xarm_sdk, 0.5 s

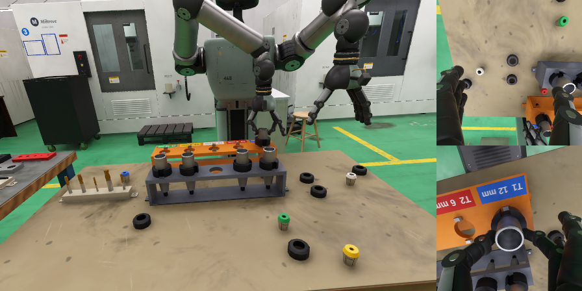R 320 72 157, -1 1 -100, 11 99 1, 32, tips 0 -26 144, 23 78 145, 0 24 146, -23 78 145. L 564 235 264, 0 -1 -100, 0 -100 1, 126, tips 0 76 145, 23 -74 147, 0 -74 147, -23 -74 147. Base. Camera 1208 -100 450, -93 -1 -36, 1 100 -5
right.set_servo_cartesian([320.0, 72.3, 156.6, 179.7, -0.4, 173.8])
right.set_gripper_position(218)
right.move_thumb(0.0, -25.9, 144.1)
right.move_index(23.0, 78.0, 144.9)
right.move_middle(0.0, 24.2, 146.1)
right.move_ring(-23.0, 77.7, 145.3)
left.set_servo_cartesian([564.5, 235.0, 264.2, 179.6, 0.2, 0.0])
left.set_gripper_position(850)
left.move_thumb(0.0, 75.7, 144.9)
left.move_index(23.0, -74.0, 146.6)
left.move_middle(0.0, -74.0, 146.6)
left.move_ring(-23.0, -74.0, 146.6)
base.move(0.0, 0.0, 0.0)

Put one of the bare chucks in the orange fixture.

right.set_servo_cartesian([319.9, 71.6, 147.9, 179.5, -0.4, 173.8])
right.set_gripper_position(120)
right.move_thumb(0.0, -3.1, 135.2)
right.move_index(23.0, 77.6, 145.0)
right.move_middle(0.0, -11.6, 129.1)
right.move_ring(-23.0, 77.6, 145.3)
left.set_servo_cartesian([564.2, 234.7, 264.8, 179.7, 0.2, 0.0])
